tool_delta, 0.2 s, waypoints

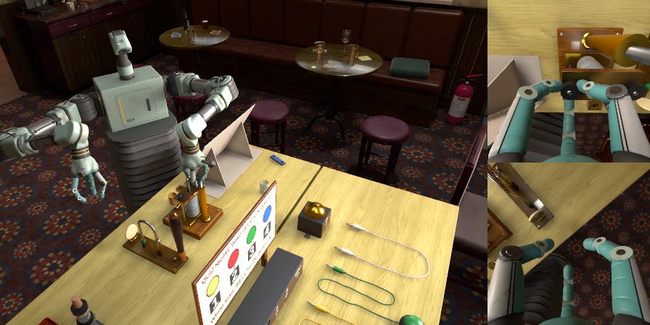R -587 875 1014, 11 94 -31, -97 16 16, 53, tips 0 -34 146, 30 17 147, -30 17 146. L -221 917 1134, 0 100 1, -1 1 -100, 23, tips 0 22 145, 16 -10 146, -15 -8 146. Base. Camera 1085, -2 59 81, 100 3 0

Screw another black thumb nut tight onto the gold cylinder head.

R500500500500500500501t500500500i500500500m500500500 L499503498499500501502t500502500i502499500m498499500 B500500500
